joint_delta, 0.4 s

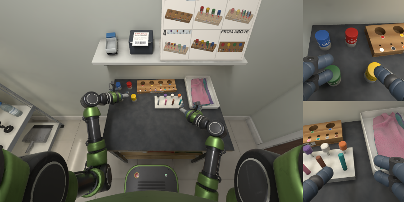R joints 18 -23 131 57 -73 51, 489 -225 131, 85 -2 -52, -3 -100 -1, 54, tips 0 -36 146, 12 35 146, -12 35 146. L joints 11 -1 118 55 -87 62, 583 190 141, 75 -14 -64, -18 -98 0, 54, tips 0 36 146, 12 -35 147, -12 -35 146. Torso joints 595. Base. Head 0 57. Camera 101 0 787, 54 0 -84, 0 -100 0

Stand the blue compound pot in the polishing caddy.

R500499501500500500501t500500500i500500500m500500500 L542573382518497444499t500501500i500500500m500499500 B500500500
